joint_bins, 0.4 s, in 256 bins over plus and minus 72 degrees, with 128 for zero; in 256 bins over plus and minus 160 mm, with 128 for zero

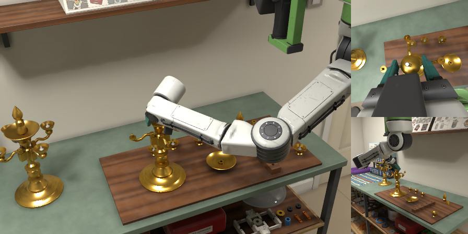R joints -112 68 80 79 -90 -65 40, 655 504 274, 61 0 -79, 0 -100 0, 64. Torso joints 597. Base. Camera -475 847 1035, 79 -28 -54, -36 -93 -4

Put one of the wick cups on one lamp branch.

122 127 127 132 127 125 130 173 128 128 128 128
